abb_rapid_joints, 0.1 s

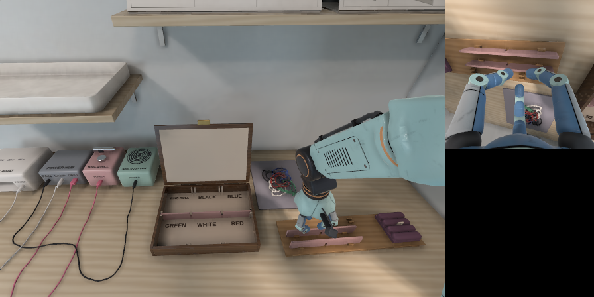R joints 7 6 121 -16 42 -51, 360 -98 860, -1 -21 -98, 55 81 -18, 27, tips 0 -22 147, 18 11 146, -19 10 147. Torso joints 146. Base. Head -8 39. Camera 68 198 1407, 76 -11 -64, -14 -99 0
MoveAbsJ [7.1,5.6,121.4,-15.9,42.1,-51.4], vmax, fine, tool0;
g_MoveTo 26.7;
Set_thumb [0.0,-21.5,146.7];
Set_index [18.1,10.6,146.4];
Set_middle [-18.8,10.4,146.7];
Set_torso [146.2];
Set_base [0.0,0.0,0.0];
Set_head [-7.9,39.5];

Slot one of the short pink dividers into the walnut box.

MoveAbsJ [7.0,6.7,121.9,-16.4,40.6,-50.6], vmax, fine, tool0;
g_MoveTo 26.4;
Set_thumb [0.0,-21.0,146.7];
Set_index [18.2,10.7,146.4];
Set_middle [-18.9,10.4,146.7];
Set_base [0.1,0.0,0.0];
Set_head [-7.9,39.4];
